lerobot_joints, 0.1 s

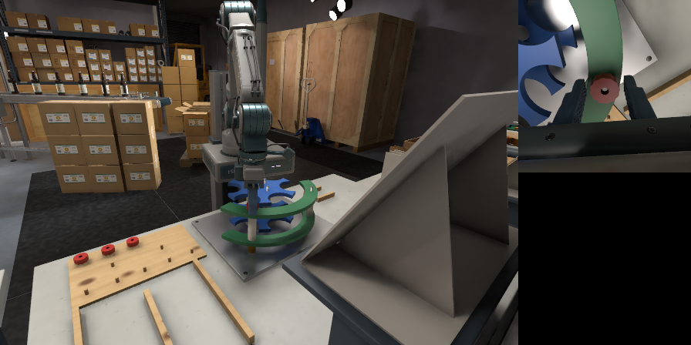R joints 19 33 7 106 -6 42 -81, 539 -122 148, -1 0 -100, 95 -31 -1, 43. Torso joints 562. Base. Camera 1098 -338 470, -86 36 -36, 38 93 2
{"j1.pos": 19.4, "j2.pos": 32.6, "j3.pos": 6.8, "j4.pos": 106.2, "j5.pos": -5.8, "j6.pos": 41.8, "j7.pos": -81.5, "grip.pos": 39, "t1.pos": 562.2, "forward.pos": 0.0, "left.pos": 0.0, "turn_left.pos": 0.0}

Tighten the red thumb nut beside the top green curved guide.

{"j1.pos": 26.1, "j2.pos": 33.3, "j3.pos": 15.2, "j4.pos": 106.2, "j5.pos": -12.3, "j6.pos": 42.5, "j7.pos": -107.8, "grip.pos": 39, "t1.pos": 562.2, "forward.pos": -0.1, "left.pos": 0.0, "turn_left.pos": 0.0}
